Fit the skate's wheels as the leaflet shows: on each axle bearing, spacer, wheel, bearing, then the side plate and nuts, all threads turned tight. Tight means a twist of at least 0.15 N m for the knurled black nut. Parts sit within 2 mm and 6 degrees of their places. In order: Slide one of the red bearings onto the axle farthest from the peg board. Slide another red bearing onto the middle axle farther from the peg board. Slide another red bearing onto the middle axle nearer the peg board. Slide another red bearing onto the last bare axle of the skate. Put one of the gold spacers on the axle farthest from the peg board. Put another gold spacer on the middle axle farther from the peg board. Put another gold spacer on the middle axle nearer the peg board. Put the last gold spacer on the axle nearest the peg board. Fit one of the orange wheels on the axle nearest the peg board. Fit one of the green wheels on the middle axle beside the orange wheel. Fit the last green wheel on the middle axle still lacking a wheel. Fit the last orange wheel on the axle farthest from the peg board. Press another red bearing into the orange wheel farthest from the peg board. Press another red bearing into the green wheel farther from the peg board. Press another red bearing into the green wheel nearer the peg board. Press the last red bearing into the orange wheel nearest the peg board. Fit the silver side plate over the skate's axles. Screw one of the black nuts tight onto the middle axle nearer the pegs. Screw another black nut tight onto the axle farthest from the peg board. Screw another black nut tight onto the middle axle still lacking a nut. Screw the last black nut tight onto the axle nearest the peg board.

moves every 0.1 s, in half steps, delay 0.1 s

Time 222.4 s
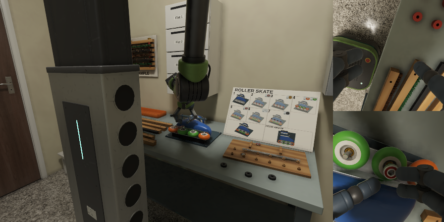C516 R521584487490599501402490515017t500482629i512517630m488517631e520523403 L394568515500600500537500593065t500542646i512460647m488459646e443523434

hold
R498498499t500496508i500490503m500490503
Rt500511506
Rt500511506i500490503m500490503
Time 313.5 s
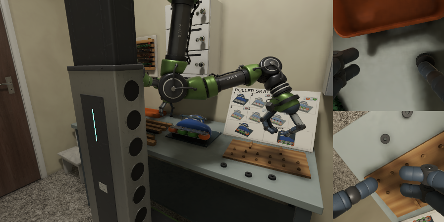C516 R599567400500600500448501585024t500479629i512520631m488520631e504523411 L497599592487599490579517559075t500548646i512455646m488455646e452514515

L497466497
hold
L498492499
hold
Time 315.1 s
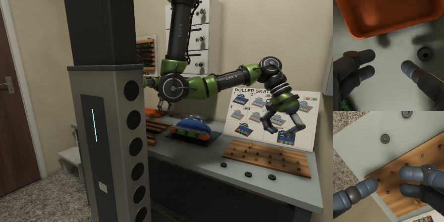C516 R598567400501600500448501585024t500479629i512520631m488520631e504523411 L494594591498600499583502556032t500525645i512476646m488476646e445519505

Lt500495499i500503500m500503500
Lt500507502i500497501m500497501
Li500492503m500492503
L498498499
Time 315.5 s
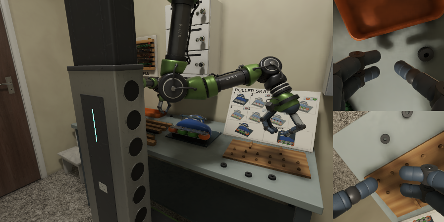C516 R599567400501600500448501585024t500479629i512520631m488520631e504523411 L494595590499600500583501555025t500521645i512479646m488479646e444520504

L500500500t500503501
L512506510
L527514520500502500500
L539518528500504500500
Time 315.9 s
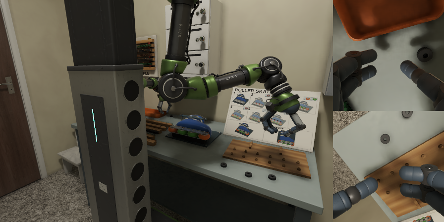C516 R598567400501600500448501585024t500479629i512520631m488520631e504523411 L495596592499600500583501555030t500524645i512477647m488477647e445518506

L545522530500506500500
L547522531500506500500
L544522531
L533524523498504499500
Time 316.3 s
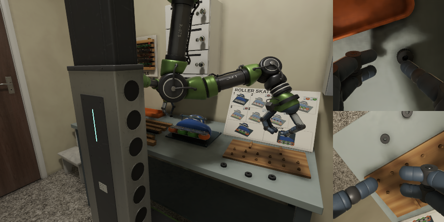C516 R599567400501600500448501585024t500479629i512520631m488520631e504523411 L502599597499600499585501553030t500524645i512477647m488477647e450515514

L521526515
L511524506
L503520503
L500512500
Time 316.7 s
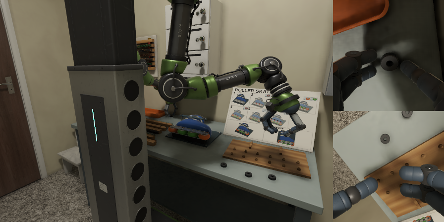C516 R599567400501600500448501585024t500479629i512520631m488520631e504523411 L506604599499600499586501551030t500524645i512477647m488477647e455509522

hold
hold
hold
Lt500497500i500504500m500504500
Lt500496500i500505500m500505500
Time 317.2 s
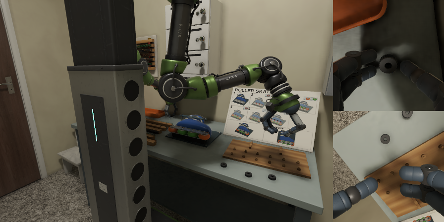C516 R599567400501600500448501585024t500479629i512520631m488520631e504523411 L506605600500600499586501551029t500523645i512477647m488477647e456508524

Lm500505500
Lt500496500i500505500m500505500
Lt500496500i500505500m500505500
Lt500496500i500505500m500505500
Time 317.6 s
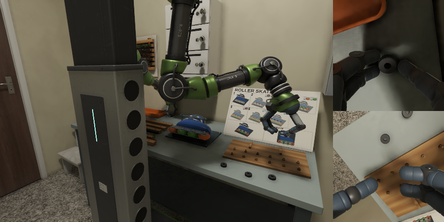C516 R599567400501600500448501585024t500479629i512520631m488520631e504523411 L507605600500600499586501551020t500520645i512482647m488483647e456508524

Lt500501500i500505500m500501500
Lt500501500i500506500
Lt500496499i500502499m500503499
L498502496t500492498i500503498m500506498
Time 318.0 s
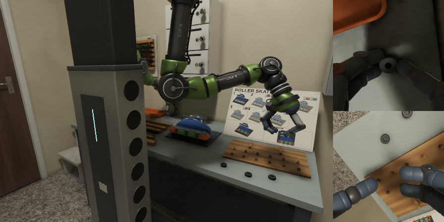C516 R599567400501600500448501585024t500479629i512520631m488520631e504523411 L506604600500600499586501551018t500521646i512486647m488484647e456508524

L498500496t500490497i500504498m500507498
L491484492500500500500i500505498
L480464486
L462454476t500493498
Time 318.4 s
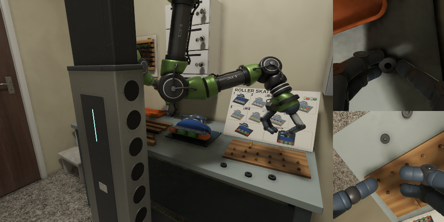C516 R599567400500600500448501585024t500479629i512520631m488520631e504523411 L506604599500600499586501551016t500518645i512486646m488484647e454510521

L449452468
L438460462
L435462459
L432472441
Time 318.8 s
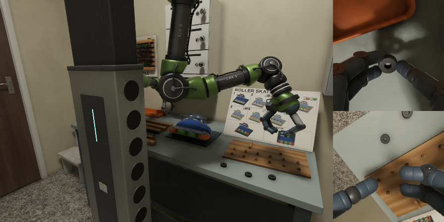C516 R598567400501600500448501585024t500479629i512520631m488520631e503523411 L499597595500600499586500551016t500518645i512486646m488484647e448516512

L429478420
L424484395
L416482378
L413480370
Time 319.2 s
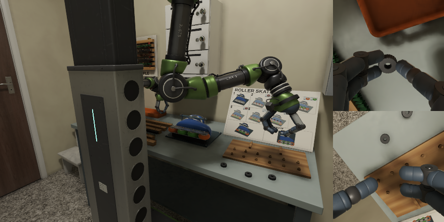C516 R599567400501600500448501585024t500479629i512520631m488520631e504523411 L487593583500600499586500551016t500518645i512486646m488484647e439522495

L415476367
L426480363
L441490362
L455510379
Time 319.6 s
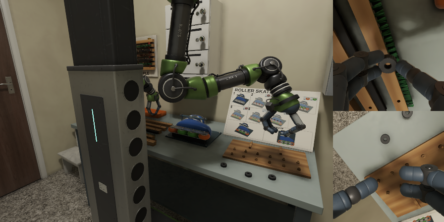C516 R598567400501600500448501585024t500479629i512520631m488520631e504523411 L472589558500600500586500551016t500518645i512486646m488484647e427524465

L467524405
L479524444
hold
hold
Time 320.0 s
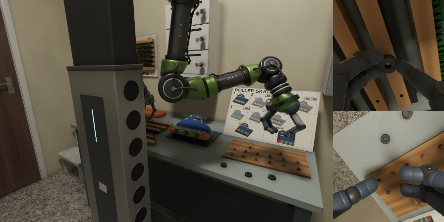C516 R599567400501600500448500585024t500479629i512520631m488520631e504523411 L467591543500600500586500551016t500518645i512486646m488484647e423522454

L500502500
hold
R498498499
R498492499e500492500 L498490499e500492500
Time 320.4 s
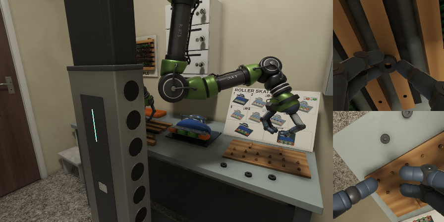C516 R599567400501600500448501585024t500479629i512520631m488520631e504523411 L466592542500600499586501551016t500518645i512486646m488484647e423522454

R498478499e500478500 L498478499e500478500
R498460499e500462500 L498460499e500460500
R498444499e500450500 L498446499e498450499
R498434499e503446500 L498434499e498446499
